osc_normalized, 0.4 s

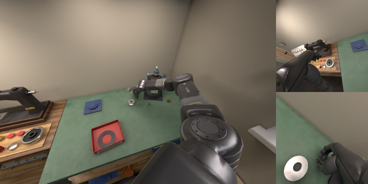R 548 -515 22, 0 0 -100, 91 -41 0, 23, tips 15 29 125, 24 67 125, 6 67 125, -10 41 66, -21 39 60. L 531 146 418, 0 0 -100, -100 0 0, 96, tips 15 12 123, 21 -106 124, 4 -106 125, -13 -107 122, -28 -104 102. Base. Head -44 40. Camera 58 -61 650, 54 -53 -65, -69 -72 1

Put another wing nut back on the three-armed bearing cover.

[0.003, -0.001, -0.033, 0.000, 0.000, 0.000, 0.76, 0.003, 0.029, 0.000, 0.000, -0.028, 0.000, 0.000, -0.038, 0.000, 0.000, 0.000, 0.000, 0.000, 0.000, 0.000, 0.000, 0.000, 0.000, 0.000, 0.000, 0.000, -1.00, 0.000, 0.000, 0.000, 0.000, 0.000, 0.000, 0.000, 0.000, 0.000, 0.000, 0.000, 0.000, 0.000, 0.000, 0.000, 0.000, 0.000, 0.000, 0.000, 0.000]
